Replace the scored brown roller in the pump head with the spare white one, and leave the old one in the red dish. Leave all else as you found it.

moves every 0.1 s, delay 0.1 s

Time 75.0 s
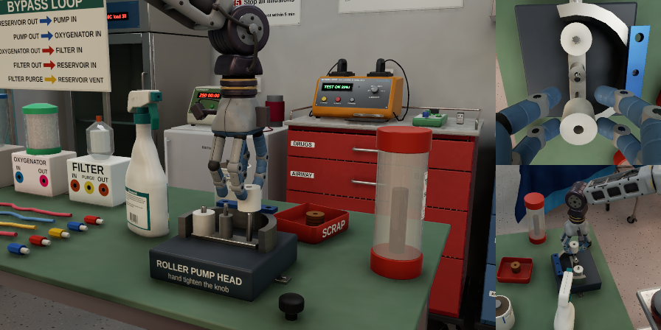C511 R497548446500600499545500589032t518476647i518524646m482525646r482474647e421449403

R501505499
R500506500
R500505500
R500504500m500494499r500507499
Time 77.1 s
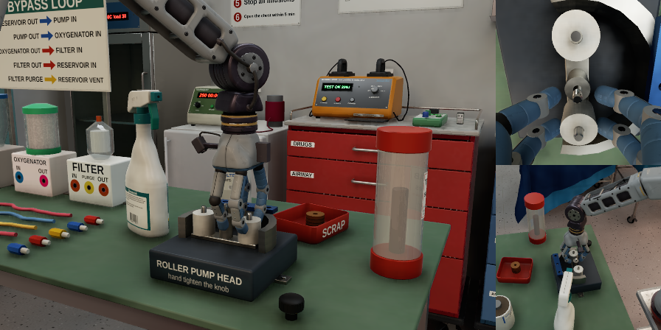C511 R497562446500600499545500589032t518476647i518524646m482525646r482475647e427451406

Rt500496500i500504500m500496499r500504498
Rt500493500i500507500m500500499r500500499
Rt500493500i500507500m500502499r500498499
Rm500503499r500497499
Rm500503500r500497500
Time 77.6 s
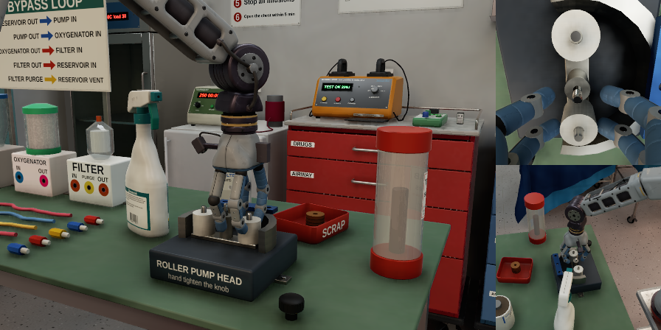C511 R497562446500600499545500589046t518469647i518531647m482527646r482473646e427451406

Rm500504501r500496501
R500494500m500504501r500496501
R500484500
R500473501
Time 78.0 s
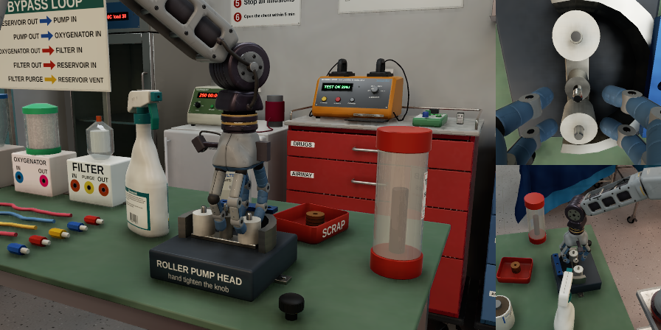C511 R497561446500600499545500589048t518468647i518532647m482531646r482469646e426451406

R500468502
R501471511
R504482527
R506493540
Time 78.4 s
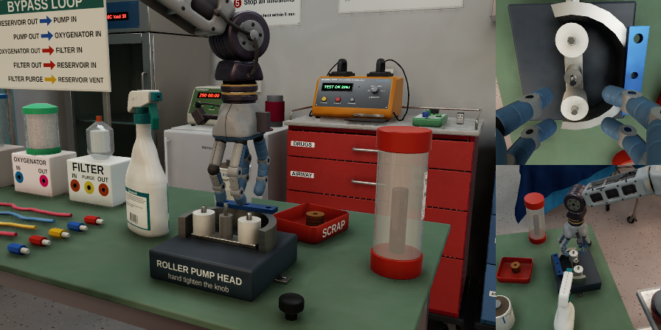C511 R497549449500600500545500589048t518468647i518532647m482532646r482468646e422450404

R506500545
R505507537
R503517523
R501517510500500500500
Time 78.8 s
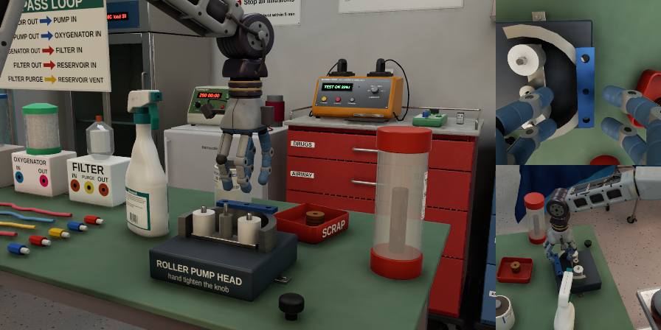C511 R500550465500600499545501589048t518468647i518532647m482532647r482468646e428452412

R500510503
hold
hold
R500500500
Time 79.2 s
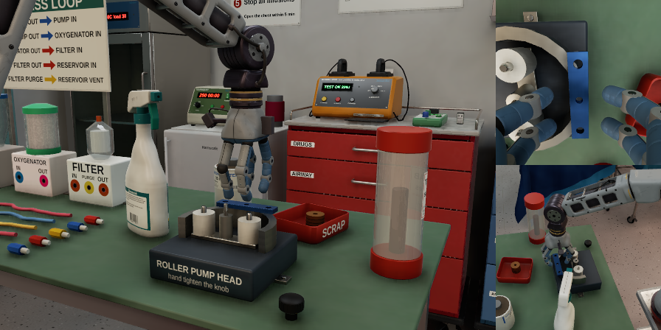C511 R500554466500600499545501589048t518468647i518532647m482532647r482468646e431454415

R500504500
R500512501500499500500
R500517501
R500517500
R500512500
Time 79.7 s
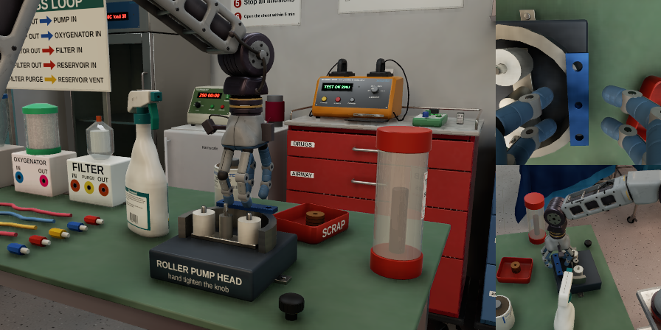C511 R500558467500600499544501590048t518468647i518532647m482532647r482468646e432454416

R500506500
hold
hold
Rt500502500i500498500m500498500r500501500
Rt500505500i500495500m500495500r500505500
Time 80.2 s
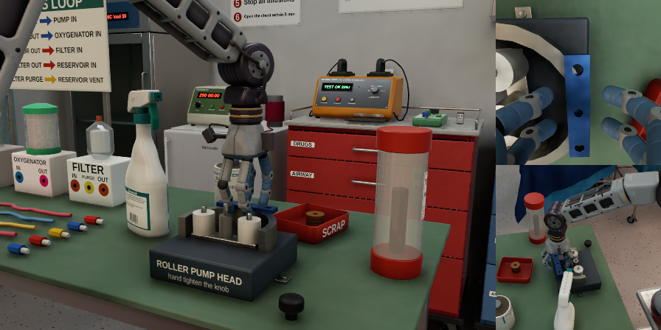C511 R500561467500600499544501590048t518468647i518532647m482532647r482468646e433455417

Rt500509500i500492500m500492500r500508500
Rt500510500i500490500m500490500r500510500
Rt500511500i500489500m500489500r500511500
Rt500502499i500497499m500497499r500503499
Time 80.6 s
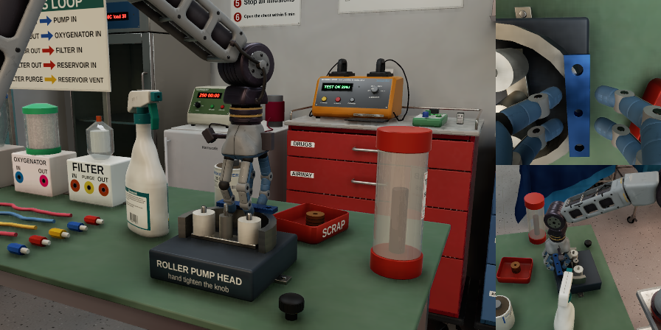C511 R500561467500600499544501590029t518478647i518523647m482523647r482477646e433455417

Rt500506498i500492498m500492498r500508498
Rt500503500i500498500m500498500r500501500
Rt500501501i500500501m500500501r500499501
Rt500501499i500497499m500497499r500502499
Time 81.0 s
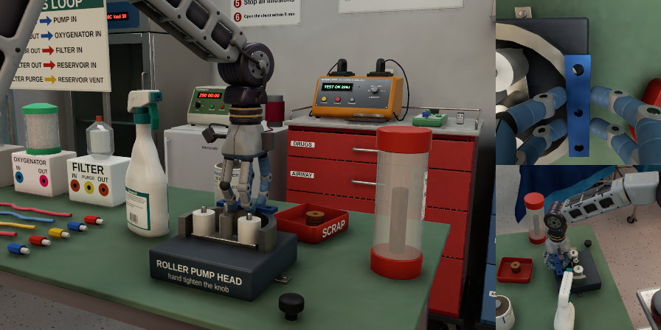C511 R500561467500600499544501590021t518482647i518519646m482519646r482481646e433455417

Rt500504497i500490496m500491496r500508497
Rt500508497i500487495m500488495r500512496
Rm500489496
Ri500490497m500490497
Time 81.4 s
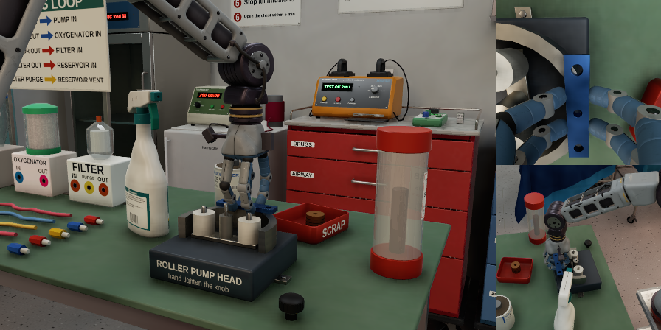C511 R500561467500600499544501590019t518482646i518517645m482517645r482482645e433455417

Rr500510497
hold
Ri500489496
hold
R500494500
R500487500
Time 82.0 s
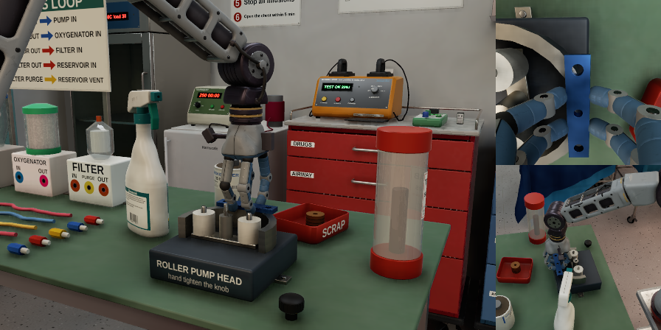C511 R500561467500600499544501590019t518483646i518518646m482517645r482482646e433455417

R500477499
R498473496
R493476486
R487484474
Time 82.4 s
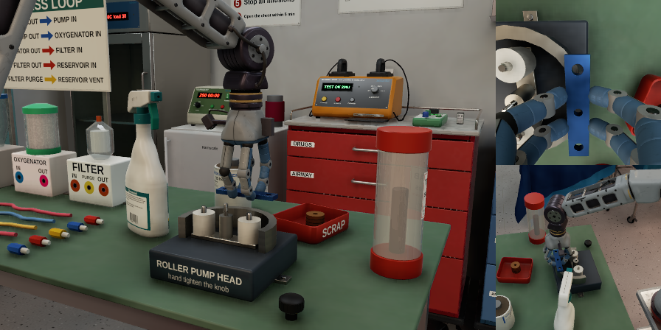C511 R499553466500600499544501590019t518483646i518517646m482517645r482482646e430453414

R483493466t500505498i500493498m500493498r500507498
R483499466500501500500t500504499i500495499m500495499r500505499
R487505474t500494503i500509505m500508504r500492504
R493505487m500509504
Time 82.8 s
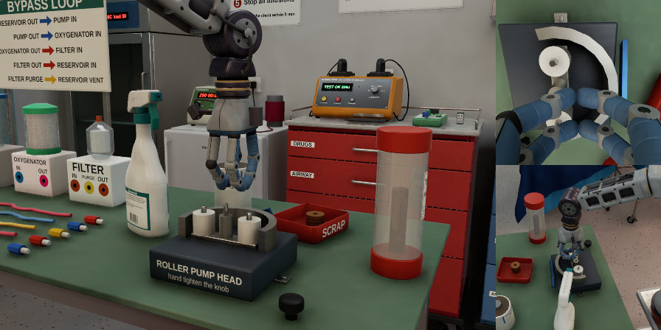C511 R494549454501600499545500590000t518491643i518506642m482506642r482493643e421449406

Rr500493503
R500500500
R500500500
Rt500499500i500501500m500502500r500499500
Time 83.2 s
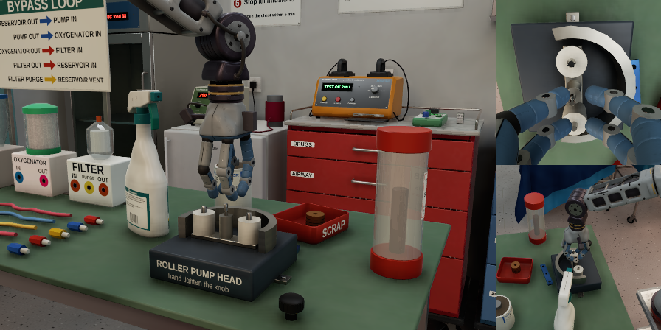C511 R492550451500600499545500589015t518484646i518515647m482515646r482485646e419449404

R503500505500508500500t500496500i500505500m500505500r500495500
R508500512500518500500t500492500i500508500m500508500r500492500
R511500518500525500500t500490500i500510500m500510500r500489500
R511500519500526500500t500489500i500511500m500511500r500489500
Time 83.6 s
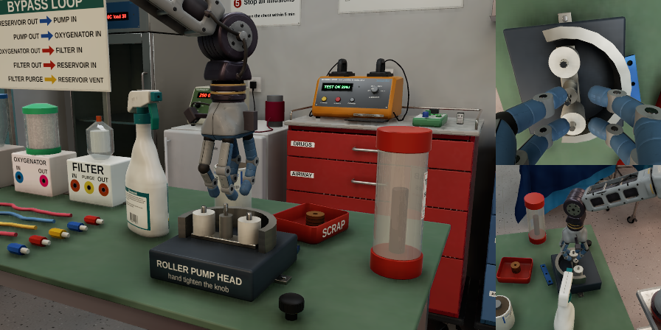C511 R493550453500600499555501584023t518480646i518519647m482519646r482481646e421449405

R511500518500527500500t500489500i500511500m500512500r500488500
R512500517500527500500t500489500i500512500m500512500r500488500
R513500517501527500500t500489500i500512500m500512500r500488500
R513499517501526500500t500489500i500512500m500512500r500488500
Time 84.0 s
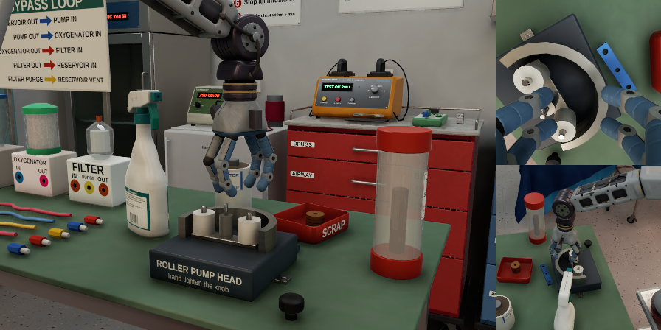C511 R498550460500600499582501557050t518466647i518532647m482533646r482467647e427452410

R513500516500527500500t500489500i500512500m500512500r500489500
R512500516500527500500t500489500i500512500m500511500r500489500
R512500516500527500500t500490500i500512500m500511500r500489500
R513499515500527499500t500490500i500511500m500511500r500488500
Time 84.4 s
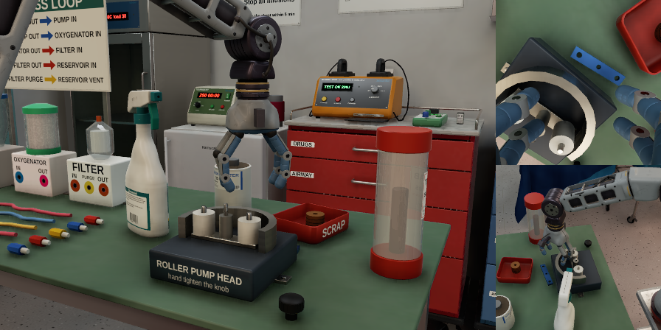C511 R503550467500600499598501522079t518452647i518547647m482547647r482453647e432454415

R514500515500527499500t500489500i500511500m500512500r500488500
R513501514500526500500t500489500i500511500m500512500r500488500
R512503514501526500500t500489500i500511500m500511500r500489500
R511505512501525500500i500511500m500511500r500489500
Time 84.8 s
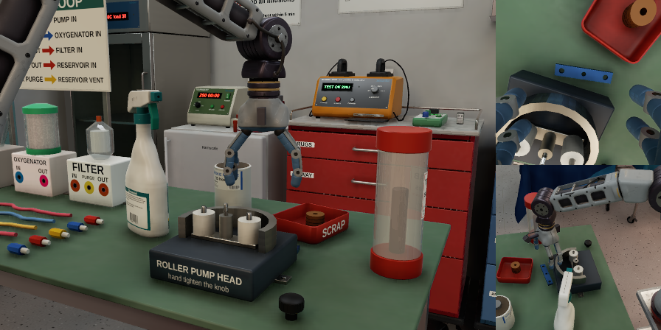C511 R508550472500600499599500489103t518440647i518559647m482559647r482440647e437457420

R509508510500518500500t500493500i500509499m500509499r500491499
R506512508500508500500t500494500m500505500r500495500
R503514505
R501514502i500501500
